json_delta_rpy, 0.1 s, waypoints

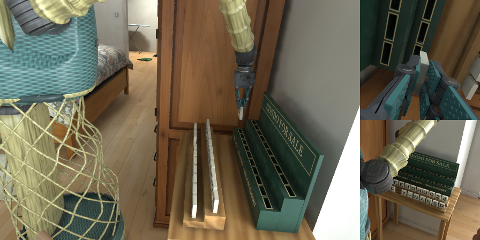R 827 -101 221, 10 5 -99, -98 19 -9, 12. Base. Camera 406 -1099 581, 13 91 -40, 99 -12 6

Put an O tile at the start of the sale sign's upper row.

{"arm": {"position": {"x": 54.3, "y": 1.0, "z": -6.7}, "rotation": {"roll": -0.8, "pitch": 1.5, "yaw": 0.1}, "grip": 0.07}, "base": {"forward": 0.1, "left": 0.0, "turn_left": 0.0}}
